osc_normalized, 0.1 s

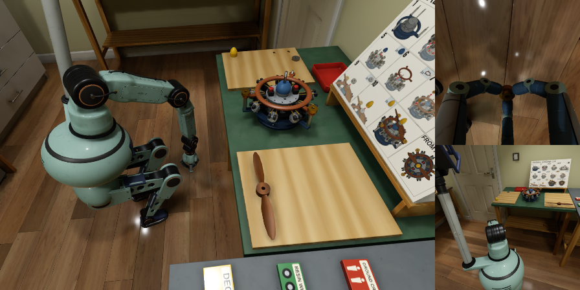R 312 83 76, -12 0 -99, 68 -73 -8, 20, tips 0 -18 131, 15 9 131, -16 9 131. Base. Camera 72 -860 1342, 28 61 -74, 89 -46 -4

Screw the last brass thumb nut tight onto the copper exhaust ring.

[0.015, 0.007, 0.100, -0.003, 0.012, -0.001, 0.93, 0.000, 0.000, 0.000, 0.000, 0.000, 0.000, 0.000, 0.000, 0.000, 0.000, 0.000, 0.000]
